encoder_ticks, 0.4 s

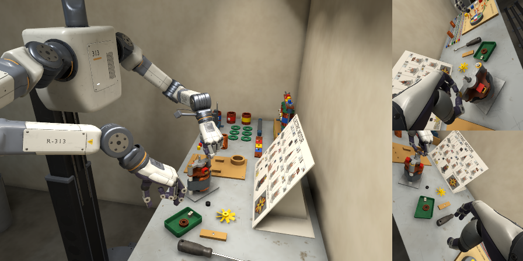R joints 40 82 -63 123 60 -41 19, 440 -304 195, -2 -2 -100, 87 50 -3, 54, tips 15 12 124, 24 82 126, 6 81 126, -10 40 66, -21 39 59. L joints 36 35 -56 107 46 -61 -2, 493 65 134, 5 4 -100, -54 84 1, 4, tips 18 -32 106, 19 -59 108, 7 -44 63, -10 -43 56, -22 -42 52. Torso joints 905. Base. Camera 668 -846 644, -22 89 -39, 97 24 -1
2508,2976,1332,3450,2735,1577,2260,54,15,12,124,24,82,126,6,81,126,-10,40,66,-21,39,59,2454,2448,1411,3269,2575,1350,2020,4,18,-32,106,19,-59,108,7,-44,63,-10,-43,56,-22,-42,52,905,0,0,2048

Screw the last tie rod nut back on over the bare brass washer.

2508,2976,1332,3450,2735,1577,2260,54,15,13,124,24,82,126,6,82,126,-10,40,66,-21,39,59,2345,2304,1464,3326,2115,1061,2569,0,18,-36,106,19,-55,108,6,-43,74,-10,-40,66,-21,-39,60,905,0,0,2048
